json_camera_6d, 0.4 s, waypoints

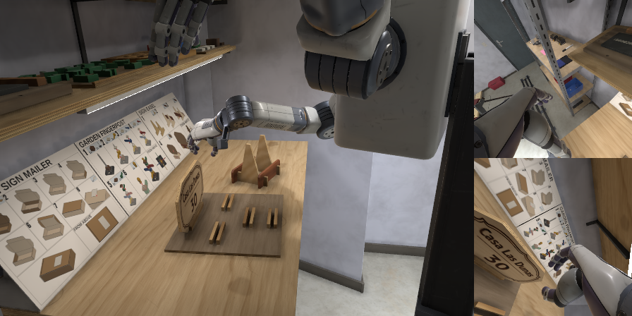R -103 -21 1120, -3 59 81, -97 -22 13, 40, tips 15 19 124, 24 74 125, 7 74 125, -10 40 66, -22 39 60. L -94 -177 556, -16 82 54, 36 -46 81, 96, tips 15 12 123, 21 -106 124, 4 -106 125, -13 -107 122, -28 -104 102. Base. Camera 1488, -5 -93 -36
{"right": {"position": [-0.103, -0.021, 1.120], "rotation": [-0.257, 0.777, -0.575, -0.966, -0.222, 0.132], "gripper": 0.040, "thumb": [0.015, 0.019, 0.124], "index": [0.024, 0.074, 0.125], "middle": [0.007, 0.074, 0.125], "ring": [-0.010, 0.040, 0.066], "little": [-0.022, 0.039, 0.060]}, "left": {"position": [-0.094, -0.177, 0.556], "rotation": [-0.918, -0.329, 0.223, 0.363, -0.463, 0.808], "gripper": 0.096, "thumb": [0.015, 0.012, 0.123], "index": [0.021, -0.106, 0.124], "middle": [0.004, -0.106, 0.125], "ring": [-0.013, -0.107, 0.122], "little": [-0.028, -0.104, 0.102]}, "base": [0.000, 0.000, 0.000]}

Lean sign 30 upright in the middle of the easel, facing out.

{"right": {"position": [-0.154, 0.011, 1.072], "rotation": [-0.091, 0.829, -0.552, -0.989, -0.010, 0.148], "gripper": 0.041, "thumb": [0.015, 0.019, 0.124], "index": [0.024, 0.075, 0.125], "middle": [0.007, 0.074, 0.125], "ring": [-0.010, 0.040, 0.065], "little": [-0.021, 0.039, 0.060]}, "left": {"position": [-0.094, -0.177, 0.555], "rotation": [-0.918, -0.329, 0.223, 0.363, -0.466, 0.807], "gripper": 0.096, "thumb": [0.015, 0.012, 0.123], "index": [0.021, -0.106, 0.124], "middle": [0.004, -0.106, 0.125], "ring": [-0.013, -0.107, 0.122], "little": [-0.028, -0.104, 0.102]}, "base": [0.000, 0.000, 0.000]}
